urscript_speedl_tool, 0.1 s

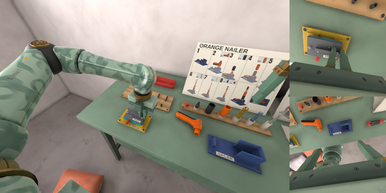R 321 170 154, 0 100 -1, 92 -1 -40, 110. L -9 400 298, -1 100 -1, 91 1 -42, 12. Base. Head 24 43. Camera 449, 0 69 73, 100 0 0

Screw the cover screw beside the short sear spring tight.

speedl(in_tool([0.000, 0.000, 0.000, 0.00, 0.00, 0.00]), a=5) # right
rq_move(0) # right
speedl(in_tool([-0.002, 0.004, 0.002, 0.01, 0.00, 0.50]), a=5) # left
rq_move(228) # left
set_base([0.000, 0.000, 0.00])
set_head([0.00, 0.00])
